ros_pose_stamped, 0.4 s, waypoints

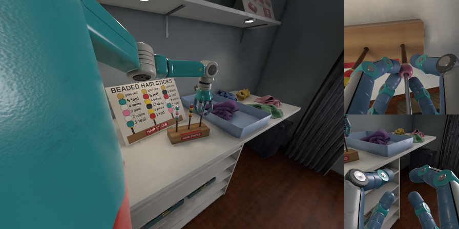R 320 -29 146, 85 53 -1, 38 -61 -70, 30, tips 0 -22 123, 22 0 123, 0 21 123, -22 0 123. L 537 451 133, 0 0 -100, 89 46 1, 19, tips 0 22 123, 11 0 123, 0 -10 123, -20 0 123. Base. Head 58 28. Camera 124 77 407, 47 75 -47, 85 -53 0
right_pose: {position: {x: 0.3201, y: -0.0285, z: 0.1465}, orientation: {x: -0.705, y: 0.074, z: -0.554, w: 0.437}}
right_gripper: {position: 0.0295}
right_thumb: {thumb_x: 0.0000, thumb_y: -0.0217, thumb_z: 0.1231}
right_index: {index_x: 0.0215, index_y: 0.0000, index_z: 0.1230}
right_middle: {middle_x: 0.0000, middle_y: 0.0212, middle_z: 0.1232}
right_ring: {ring_x: -0.0215, ring_y: 0.0000, ring_z: 0.1230}
left_pose: {position: {x: 0.5370, y: 0.4510, z: 0.1333}, orientation: {x: 0.520, y: 0.854, z: 0.003, w: 0.001}}
left_gripper: {position: 0.0191}
left_thumb: {thumb_x: 0.0000, thumb_y: 0.0224, thumb_z: 0.1230}
left_index: {index_x: 0.0113, index_y: 0.0000, index_z: 0.1229}
left_middle: {middle_x: 0.0000, middle_y: -0.0101, middle_z: 0.1228}
left_ring: {ring_x: -0.0204, ring_y: 0.0000, ring_z: 0.1226}
base: {forward: 0.0000, left: 0.0000, turn_left: 0.000}
head: {pan: 1.013, tilt: 0.488}

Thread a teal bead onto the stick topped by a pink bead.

right_gripper: {position: 0.0294}
right_thumb: {thumb_x: 0.0000, thumb_y: -0.0218, thumb_z: 0.1228}
right_index: {index_x: 0.0213, index_y: 0.0000, index_z: 0.1232}
right_middle: {middle_x: 0.0000, middle_y: 0.0215, middle_z: 0.1233}
right_ring: {ring_x: -0.0213, ring_y: 0.0000, ring_z: 0.1232}
left_pose: {position: {x: 0.5373, y: 0.4521, z: 0.2168}, orientation: {x: 0.520, y: 0.854, z: 0.003, w: 0.001}}
left_gripper: {position: 0.0258}
left_thumb: {thumb_x: 0.0000, thumb_y: 0.0194, thumb_z: 0.1230}
left_index: {index_x: 0.0200, index_y: 0.0000, index_z: 0.1229}
left_middle: {middle_x: 0.0000, middle_y: -0.0196, middle_z: 0.1228}
left_ring: {ring_x: -0.0202, ring_y: 0.0000, ring_z: 0.1226}
base: {forward: -0.0001, left: 0.0000, turn_left: 0.000}
